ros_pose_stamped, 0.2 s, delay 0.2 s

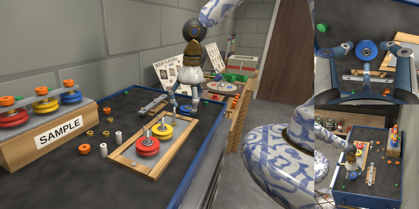R 432 -4 25, 0 0 -100, 34 94 0, 71, tips 0 -44 147, 38 22 147, -38 22 147. Base. Camera 234 569 295, 45 -79 -41, -87 -50 1
pose: {position: {x: 0.4322, y: -0.0038, z: 0.0254}, orientation: {x: 0.170, y: 0.985, z: 0.000, w: 0.001}}
gripper: {position: 0.0715}
thumb: {thumb_x: 0.0000, thumb_y: -0.0437, thumb_z: 0.1466}
index: {index_x: 0.0376, index_y: 0.0217, index_z: 0.1466}
middle: {middle_x: -0.0381, middle_y: 0.0220, middle_z: 0.1466}
base: {forward: 0.0000, left: 0.0000, turn_left: 0.000}

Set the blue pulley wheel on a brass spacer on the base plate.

pose: {position: {x: 0.4323, y: -0.0036, z: 0.0174}, orientation: {x: 0.172, y: 0.985, z: 0.000, w: 0.001}}
gripper: {position: 0.0717}
thumb: {thumb_x: 0.0000, thumb_y: -0.0440, thumb_z: 0.1466}
index: {index_x: 0.0382, index_y: 0.0214, index_z: 0.1466}
middle: {middle_x: -0.0384, middle_y: 0.0223, middle_z: 0.1467}
base: {forward: 0.0000, left: 0.0002, turn_left: 0.000}
